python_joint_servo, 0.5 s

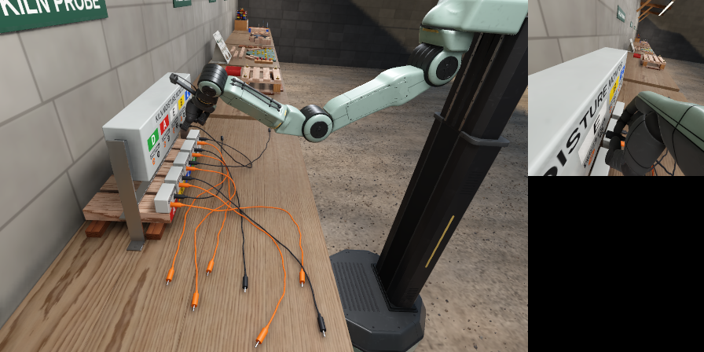R joints -11 57 62 -41 -99 99, 862 10 217, 46 1 -89, -5 -100 -3, 1, tips 23 40 129, 25 67 131, 8 54 75, -14 52 67. Torso joints 610. Base. Camera 614 939 622, -3 -85 -53, -100 0 6
arm.servo_j([-0.196, 0.988, 1.089, -0.720, -1.732, 1.735])
arm.gripper.move(0.001)
arm.move_thumb(0.023, 0.040, 0.129)
arm.move_index(0.025, 0.067, 0.131)
arm.move_middle(0.008, 0.054, 0.075)
arm.move_ring(-0.014, 0.052, 0.067)
torso.move(0.610)
base.move(0.000, 0.000, 0.000)

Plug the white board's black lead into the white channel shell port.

arm.servo_j([-0.197, 0.996, 1.071, -0.719, -1.725, 1.741])
arm.gripper.move(0.000)
arm.move_thumb(0.026, 0.056, 0.121)
arm.move_index(0.028, 0.052, 0.123)
arm.move_middle(0.008, 0.054, 0.076)
arm.move_ring(-0.014, 0.051, 0.068)
